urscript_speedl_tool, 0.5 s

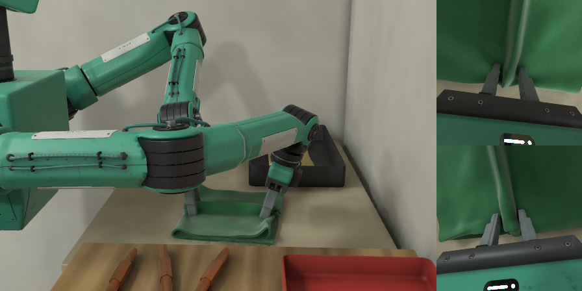R 102 470 1088, -30 95 5, 17 1 99, 32. L -60 471 1113, 15 99 -3, -17 0 -99, 32. Base. Camera 1290, 0 28 96, 100 1 0

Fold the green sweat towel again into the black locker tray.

speedl(in_tool([0.025, 0.011, -0.088, 0.00, 0.00, 0.00]), a=5) # right
rq_move(238) # right
speedl(in_tool([0.017, -0.013, -0.090, -0.01, -0.01, 0.01]), a=5) # left
rq_move(239) # left
set_base([0.000, 0.000, 0.000])
